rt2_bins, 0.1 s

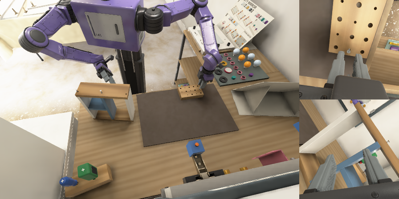R 326 53 184, 72 70 -1, 29 -28 91, 50. L 142 581 88, 1 0 -100, -91 -40 -1, 20. Base. Camera 794 414 799, -54 -15 -83, -24 97 -2

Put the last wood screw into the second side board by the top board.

0 128 128 128 128 128 128 118 128 128 121 129 129 128 202 128 128 128
